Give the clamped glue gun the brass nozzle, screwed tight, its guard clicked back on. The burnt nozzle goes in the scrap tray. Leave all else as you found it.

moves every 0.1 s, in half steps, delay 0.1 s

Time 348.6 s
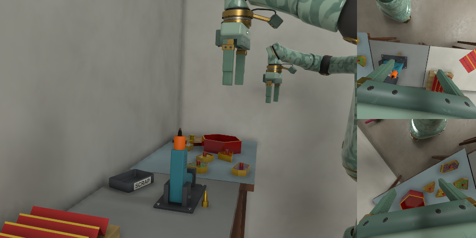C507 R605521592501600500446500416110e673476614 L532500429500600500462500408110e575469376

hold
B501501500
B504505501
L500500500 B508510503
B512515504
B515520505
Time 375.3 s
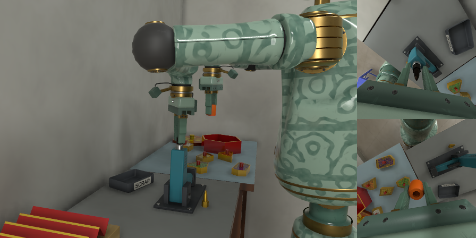C507 R529528523501600500455501411033e575476578 L502543468500600500470500596030e489483397

L500498500500604500500
L502500500500606500500
L502500500502606500500
L500500498502604500500e506532498
L500500498500604500500
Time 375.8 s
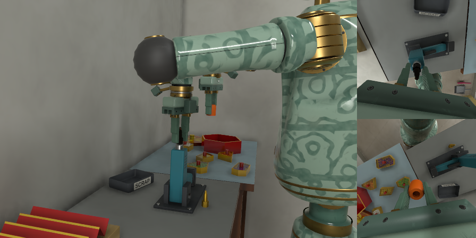C507 R529528523501600500455501411033e575476578 L502543468500600500572500570030e489489397

L500500500500604500500
L500498500500604502500
L502498500500604502500
L502500500500604500500
L500500498500604500500
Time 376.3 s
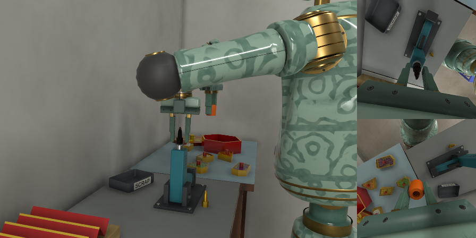C507 R529528523501600500455501411033e575476578 L502543467500600500598500479030e491496397

L500500498500596500500
L502500500500560500500
L502500500500522500500
hold
L500500500500500500470
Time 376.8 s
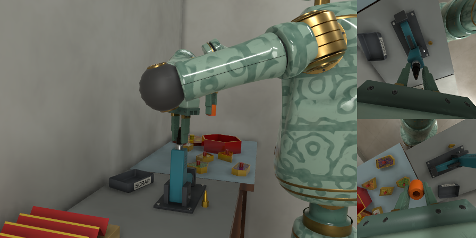C507 R529528523501600500455501411033e575476578 L502543467500600500563500423030e492501398

hold
hold
L502498498
hold
hold
L502498498500452500500e498494498
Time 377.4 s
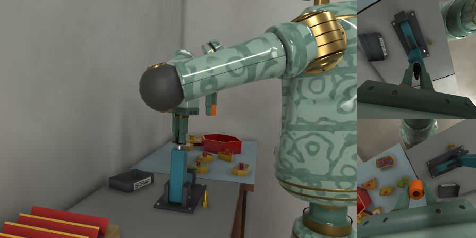C507 R529528523501600500455501411033e575476578 L502543468500600500563500423017e492501398

L504498496500406500500
L504498498500392500500
L504498498500390500500
L504498498500390500500
L504498498500390500500
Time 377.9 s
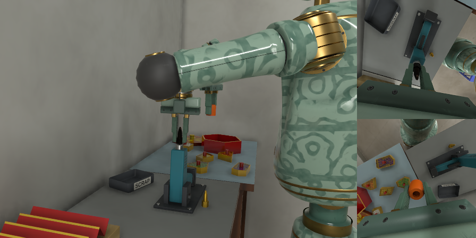C507 R529528523501600500455501411033e575476578 L502543467500600500600500497017e491496397

L504498498500388500500
L506498500500388500500
L506498500500390500500e496480502
L506498500500390500500
L506498500500390500500
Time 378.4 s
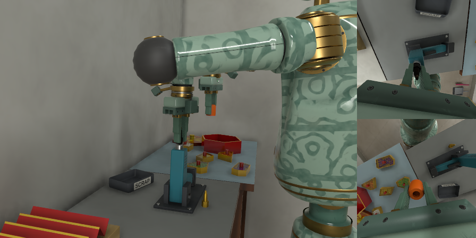C507 R529528523501600500455501411033e575476578 L502543468500600500553500584017e489489397

R502498500 L504498502500388500500
L504498502500388500500
L504498502502390500500
L504498502502390500500
L504498502500390500500
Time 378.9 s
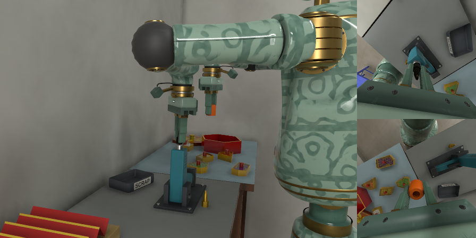C507 R529528523501600500455501411033e575476578 L502543468500600500454500589017e488482398

L504498502500390500500
L504498502502388500500
L502498502502388500500
L502498502500390500500
L502498502500390502500
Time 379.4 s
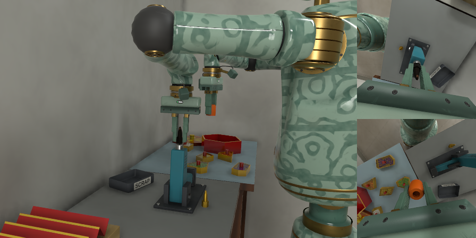C507 R529528523501600500455501411033e575476578 L502543468500600500400500505017e488474399

L502498502502390502500
L502498500502388502500e502480504
L502498500500390502500
L502496500500390502500
L504496500500390502500
